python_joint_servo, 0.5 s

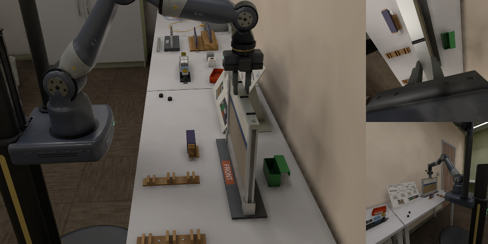R joints 8 43 57 0 80 81, 608 -75 314, -1 0 -100, 100 1 -1, 24. Torso joints 586. Base. Camera 425 -1127 801, 0 87 -49, 100 -2 -4
arm.servo_j([0.138, 0.754, 0.994, 0.004, 1.399, 1.422])
arm.gripper.move(0.024)
torso.move(0.586)
base.move(0.000, 0.000, 0.000)

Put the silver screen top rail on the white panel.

arm.servo_j([0.134, 0.759, 1.007, -0.002, 1.379, 1.426])
arm.gripper.move(0.046)
